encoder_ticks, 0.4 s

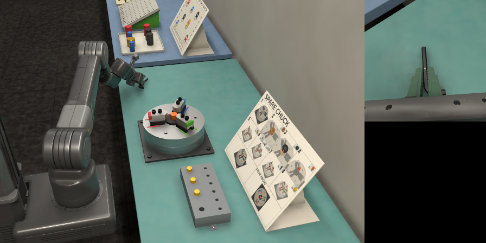R joints -76 83 43 -57 21 74, 373 807 19, 45 54 -71, 77 -64 0, 8. Torso joints 509. Base. Camera 195 -969 1051, 17 79 -59, 98 -22 0
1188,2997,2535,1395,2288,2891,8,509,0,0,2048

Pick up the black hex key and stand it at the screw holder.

1213,2894,2633,1463,2307,2739,0,509,0,0,2048
